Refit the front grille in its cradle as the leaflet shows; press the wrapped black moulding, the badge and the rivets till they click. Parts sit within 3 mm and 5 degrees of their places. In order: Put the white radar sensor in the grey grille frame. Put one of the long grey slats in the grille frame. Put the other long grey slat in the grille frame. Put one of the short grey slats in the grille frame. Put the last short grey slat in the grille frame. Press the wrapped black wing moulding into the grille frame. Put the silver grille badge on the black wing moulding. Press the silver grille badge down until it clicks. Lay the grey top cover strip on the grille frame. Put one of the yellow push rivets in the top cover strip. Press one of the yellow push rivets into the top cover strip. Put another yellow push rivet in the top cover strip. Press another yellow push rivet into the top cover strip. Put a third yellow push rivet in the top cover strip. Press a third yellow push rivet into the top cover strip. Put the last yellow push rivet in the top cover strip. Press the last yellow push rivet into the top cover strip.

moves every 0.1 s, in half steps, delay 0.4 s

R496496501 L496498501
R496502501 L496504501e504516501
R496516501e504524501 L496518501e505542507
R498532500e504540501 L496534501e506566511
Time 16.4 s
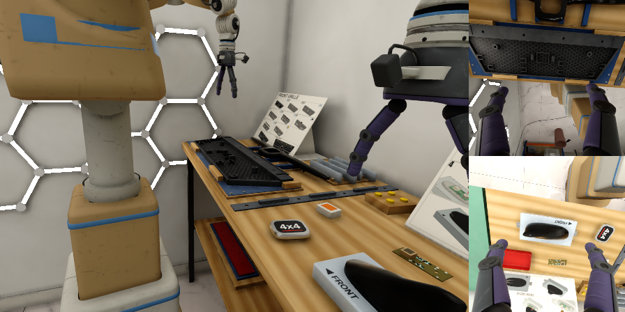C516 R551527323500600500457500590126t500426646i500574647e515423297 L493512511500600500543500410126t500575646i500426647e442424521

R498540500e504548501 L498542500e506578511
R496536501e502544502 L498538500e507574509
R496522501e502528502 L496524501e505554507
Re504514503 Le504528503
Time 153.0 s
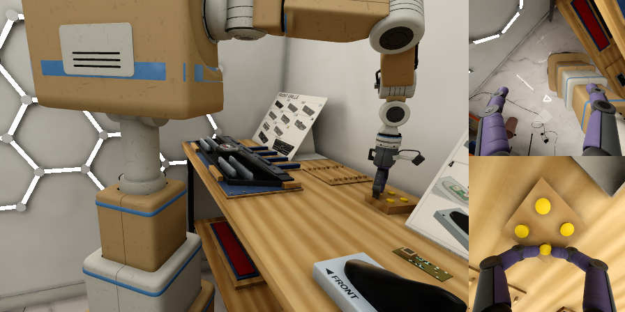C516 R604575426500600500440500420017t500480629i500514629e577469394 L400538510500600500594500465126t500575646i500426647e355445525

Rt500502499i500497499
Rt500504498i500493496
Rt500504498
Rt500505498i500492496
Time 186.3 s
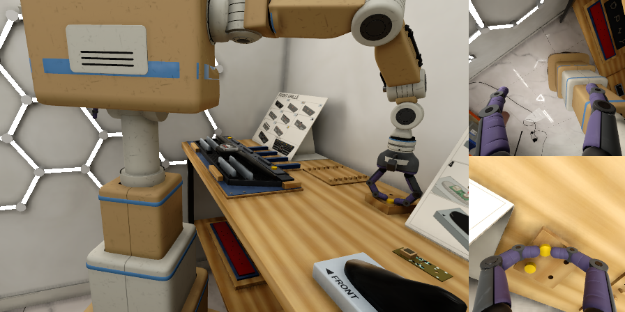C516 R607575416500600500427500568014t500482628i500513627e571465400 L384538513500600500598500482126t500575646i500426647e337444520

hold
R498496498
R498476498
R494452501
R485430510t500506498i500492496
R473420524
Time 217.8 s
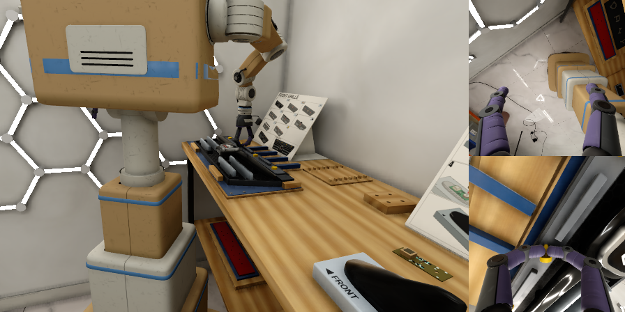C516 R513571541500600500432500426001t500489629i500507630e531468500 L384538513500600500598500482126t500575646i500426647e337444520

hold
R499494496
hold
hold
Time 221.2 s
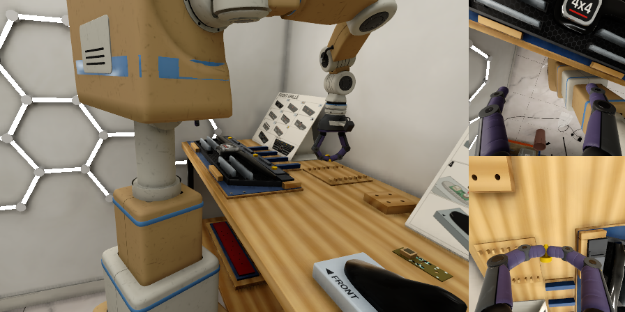C516 R577558445500600500401500486001t500489629i500507630e565459399 L459538507500600500564500423126t500575646i500426647e428444542

B493487448
B494489457
B496491464
B497494474
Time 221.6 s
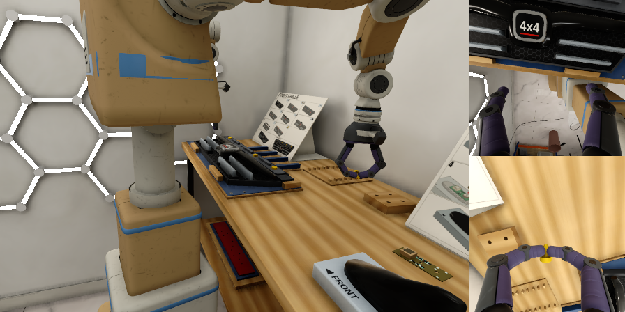C516 R581558409500600500400500508001t500489629i500507630e560459367 L479538494500600500546500411126t500575646i500426647e456444536

B498496484
B499498493
hold
hold
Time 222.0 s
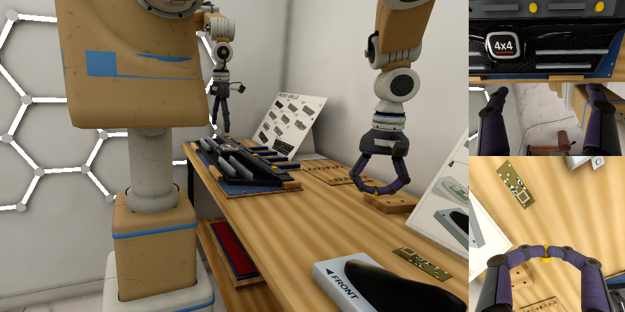C516 R580558386500600500402500521001t500489629i500507630e554459347 L491538485500600500534500406126t500575646i500426647e473444529

hold
hold
hold
R484484502500492500500
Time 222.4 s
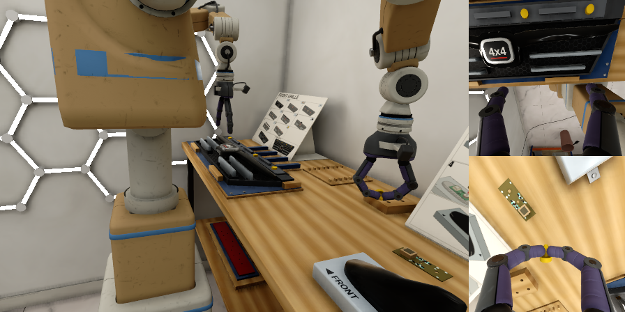C516 R579558381500600500403500524001t500489629i500507630e552459343 L493538482500600500531500405126t500575646i500426647e477444527

R469468508500482500500
R452452517500472500500
R440442520500464500500
R434436521500460500500
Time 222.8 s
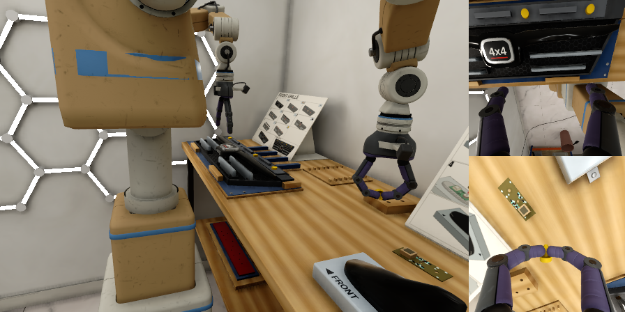C516 R579558382500600500403500524001t500489629i500507630e552459343 L493538483500600500531500405126t500575646i500426647e477444527

R432432523500458502500
R434434521500460502500
R438440520500464502500
R452452515500470502500
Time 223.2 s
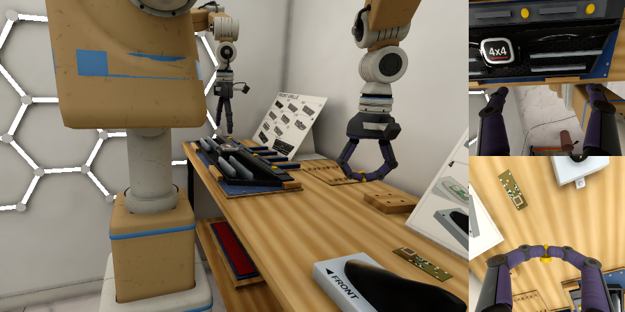C516 R569547386501600500400501502001t500489629i500507630e551452341 L493538483500600500531500405126t500575646i500426647e477444527

R465466511500480502500
R480484505498490500500
R492498501
hold
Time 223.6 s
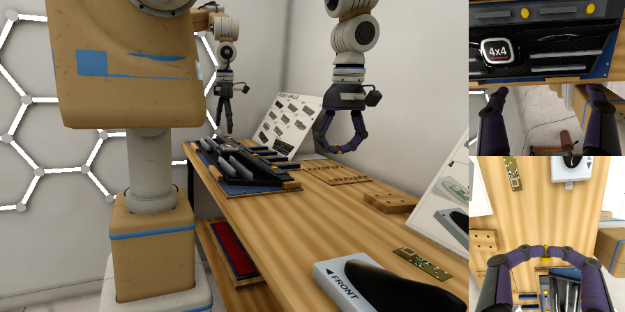C516 R555534391501600500404501472001t500489629i500507630e548441342 L493538483500600500531500405126t500575646i500426647e477444527

R500500498500500502500
hold
hold
hold
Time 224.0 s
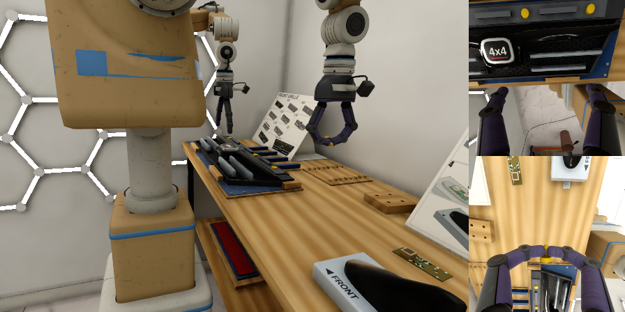C516 R553532392500600499405500468001t500489629i500507630e548439343 L493538483500600500531500405126t500575646i500426647e477444527

hold
R497498496
hold
hold
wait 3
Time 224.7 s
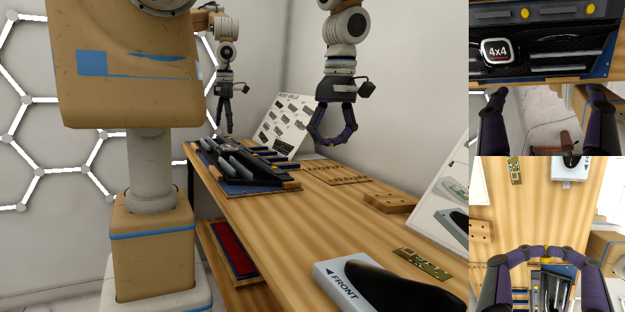C516 R553532392500600499405499468001t500489629i500507630e548440343 L493538483500600500531500405126t500575646i500426647e477444527

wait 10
L508496497500484500500t500488500i500512500
Rt500505497i500494498 L520492495500466500500
L531490494500448500500t500489500i500511500
L539488493502436500500t500493499i500510499
Rt500504498i500494497 L545488492502428500500t500494500i500511500
L545486492500428498500t500495500i500511500
